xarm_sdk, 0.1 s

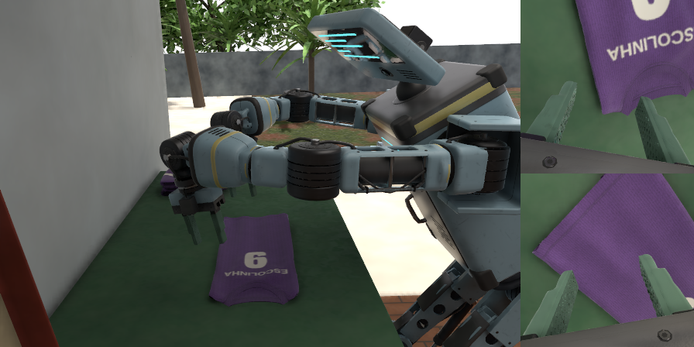R 548 -175 115, -19 1 -98, -86 49 17, 60. L 615 154 116, -23 0 -97, -88 42 21, 58. Base. Camera 496 1131 539, 0 -96 -27, -100 1 -3
right.set_servo_cartesian([547.7, -175.5, 115.1, 170.4, -4.9, -118.9])
right.set_gripper_position(465)
left.set_servo_cartesian([615.1, 154.4, 116.3, 168.1, -5.5, -114.2])
left.set_gripper_position(445)
base.move(0.0, 0.0, 0.0)

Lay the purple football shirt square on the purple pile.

right.set_servo_cartesian([533.3, -161.2, 114.5, 171.7, -4.1, -126.0])
right.set_gripper_position(477)
left.set_servo_cartesian([612.8, 138.5, 115.8, 169.4, -6.3, -121.3])
base.move(0.1, 0.0, 0.0)
